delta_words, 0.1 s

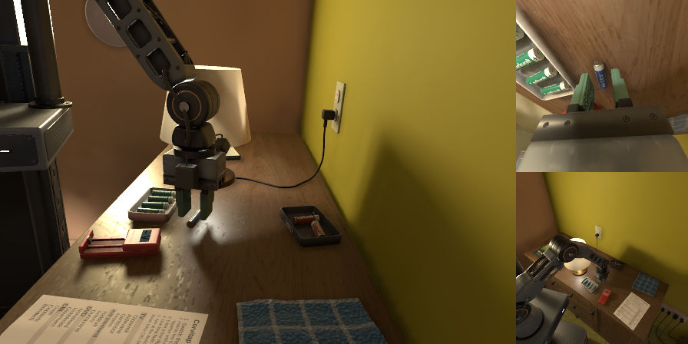R -98 270 545, 0 100 0, 98 0 -19, 30. Camera 299, 2 34 94, 100 -5 0

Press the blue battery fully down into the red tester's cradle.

R down 8 tipaway 0
